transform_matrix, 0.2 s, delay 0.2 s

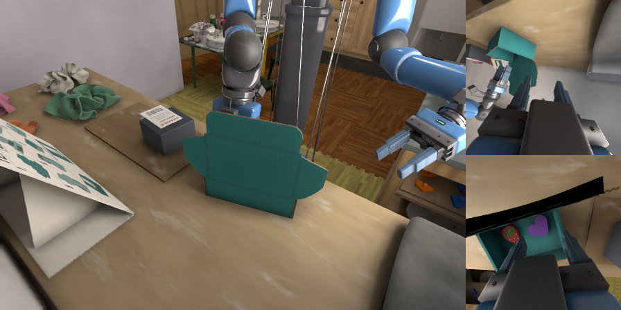R 599 -68 894, 22 -3 -97, -12 -99 0, 73. L 572 264 938, 55 -67 -50, 78 63 0, 48. Base. Camera 1056 85 1286, -73 -24 -64, -32 95 1
right matrix: 0.967 -0.123 0.223 0.599 -0.120 -0.992 -0.029 -0.068 0.225 0.001 -0.974 0.894; gripper: 0.073
left matrix: -0.318 0.776 0.545 0.572 0.389 0.631 -0.671 0.264 -0.864 -0.001 -0.503 0.938; gripper: 0.048
base: 0.000 0.000 0.000

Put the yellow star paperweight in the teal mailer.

right matrix: 0.960 -0.028 0.280 0.568 -0.027 -1.000 -0.010 -0.185 0.280 0.002 -0.960 0.919
left matrix: -0.318 0.775 0.546 0.572 0.390 0.632 -0.670 0.263 -0.864 0.000 -0.504 0.938
